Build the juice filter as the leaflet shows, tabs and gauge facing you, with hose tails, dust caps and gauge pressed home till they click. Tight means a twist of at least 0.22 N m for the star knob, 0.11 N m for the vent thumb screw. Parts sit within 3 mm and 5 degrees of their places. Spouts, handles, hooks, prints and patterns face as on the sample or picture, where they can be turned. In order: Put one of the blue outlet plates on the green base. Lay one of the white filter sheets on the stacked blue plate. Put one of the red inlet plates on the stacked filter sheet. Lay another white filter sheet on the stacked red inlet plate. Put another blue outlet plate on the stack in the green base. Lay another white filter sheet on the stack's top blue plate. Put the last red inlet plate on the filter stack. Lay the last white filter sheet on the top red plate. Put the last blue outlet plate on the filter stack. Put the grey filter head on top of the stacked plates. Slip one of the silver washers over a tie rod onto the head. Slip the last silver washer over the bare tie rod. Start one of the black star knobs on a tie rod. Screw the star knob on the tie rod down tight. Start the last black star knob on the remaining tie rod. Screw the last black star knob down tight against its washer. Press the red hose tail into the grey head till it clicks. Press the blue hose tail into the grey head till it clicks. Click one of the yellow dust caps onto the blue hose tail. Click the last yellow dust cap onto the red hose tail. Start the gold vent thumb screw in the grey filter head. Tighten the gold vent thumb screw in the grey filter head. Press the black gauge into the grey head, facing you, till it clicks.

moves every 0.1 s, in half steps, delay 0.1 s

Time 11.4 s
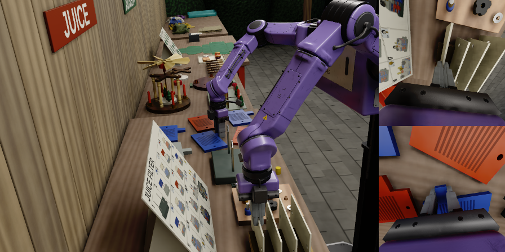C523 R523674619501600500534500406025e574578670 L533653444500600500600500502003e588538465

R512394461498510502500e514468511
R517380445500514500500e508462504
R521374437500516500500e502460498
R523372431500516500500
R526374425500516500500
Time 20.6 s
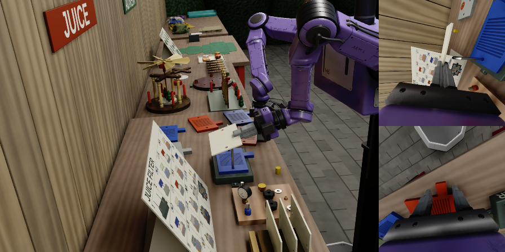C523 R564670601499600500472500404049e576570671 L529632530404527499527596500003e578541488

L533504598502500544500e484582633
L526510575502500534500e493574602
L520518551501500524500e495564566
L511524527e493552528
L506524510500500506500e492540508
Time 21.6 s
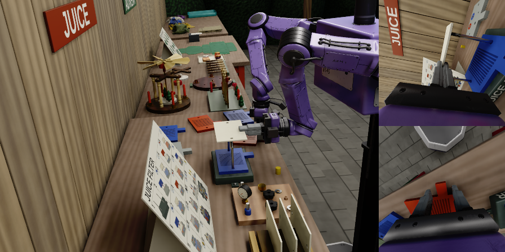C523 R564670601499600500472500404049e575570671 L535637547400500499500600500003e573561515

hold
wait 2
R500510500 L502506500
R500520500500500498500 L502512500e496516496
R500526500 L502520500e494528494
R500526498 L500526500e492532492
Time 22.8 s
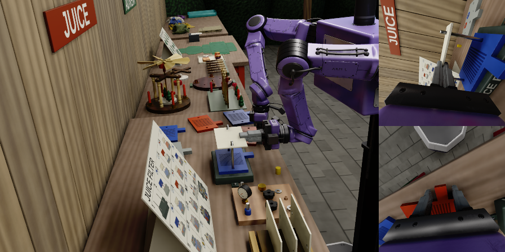C523 R564675601500600500472500404049e573572670 L535643547400500499500600500003e571569513

hold
hold
hold
hold
R500500500500500500460 L500520500500500496500e495524482
R500500500500500500460 L500542498500500490500e490544461
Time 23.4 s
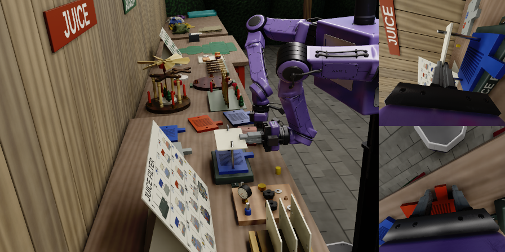C523 R564675601500600500472500404049e573572669 L535645547400500499500600500003e571571512

R500500500500500500460 L500564498501500484500e489570435
L500574498501500480500e493576434
L500570498501500480500
L500558498499500484500
L500536500
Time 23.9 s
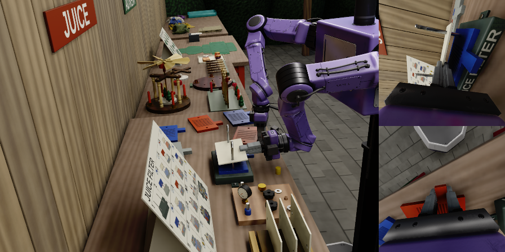C523 R564675601500600500472500404025e574572670 L535657547401511499511599501003e569583502

L500518500500500494500
hold
L500502500
hold
hold
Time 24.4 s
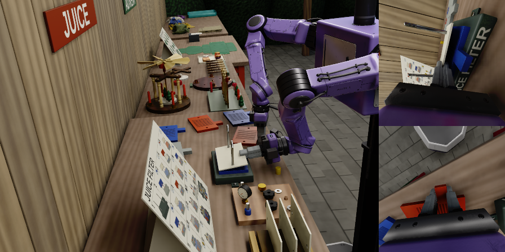C523 R564675601500600500472500404025e574572670 L535661547401515499515599500003e570586499

L500500500500500500510
hold
hold
hold
R500488498 L512498499
R500468498 L530496499
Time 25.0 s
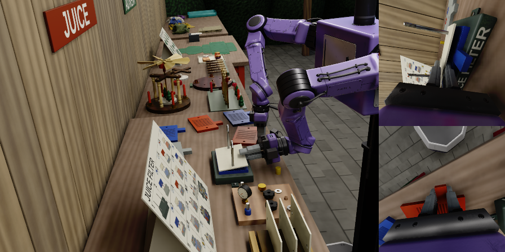C523 R564675601500600500472500404025e574572670 L535661547401515499515599501013e570587499

R491440488 L542494492500500498500
R475416471500494502500 L545492478498500492500
R462398452500490502500e485450475 L530490449499500482500
R451390438502486500500e474444463 L508488416499500470500
R445386429502486500500e470442453 L489488393500500460500
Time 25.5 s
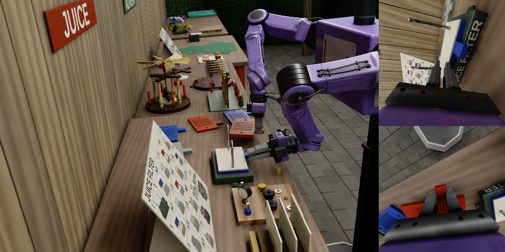C523 R561663598500600499474499403025e574566669 L542659544402519499519598500013e569583499

R444386425502486500500e470438449 L482486379500500454500
R446386423500486500500e473440443 L482484377500500452503
R448390421500486500500e473442439 L484482377502500452500
R452402410500484500500e468446426 L486482379502500452500
R459418394500484500500e461456406 L486482379502500452500
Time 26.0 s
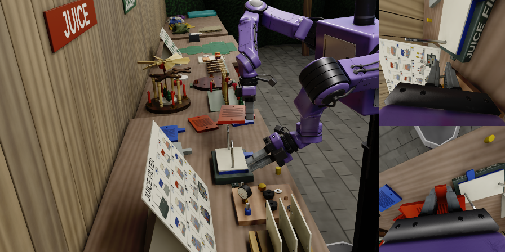C523 R550640583501600500483500401025e568554659 L539657521412547499548588499016e576571464

R470446376500484500500e455468390 L490482379502500452500
R480474365500484502500e454482378 L494478380502500452500
R491496361498484502500e456498372 L500474380502500452500
R498510366498486502500e462510374 L506470382502500452500
R502520384498488502500e471518390 L512466384502500452503e589422478
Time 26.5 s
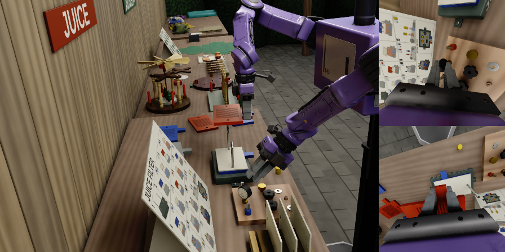C523 R543630556501600501496501400025e559548636 L537652493435576499576565500016e600556439

R502528414 L516462385500500452500e572416499
R501532448498496502500 L516458383500498452500e560422511
R501530476 L518456381500498452500e550440510
R500524494 L516460381500498452500e538468502
L516470379500500450500
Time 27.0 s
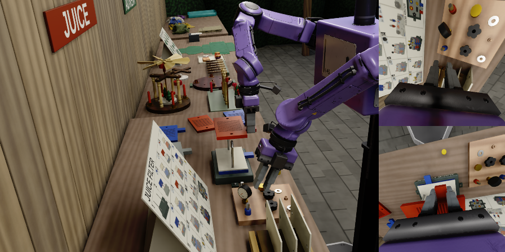C523 R544635541500600500501500400025e555552620 L540645469464593499593536501019e615542437

L514484381500500450500
L512498380500502452500
R498500500 L509514400500502458500
L505528428499500470500
L504530458499500482500
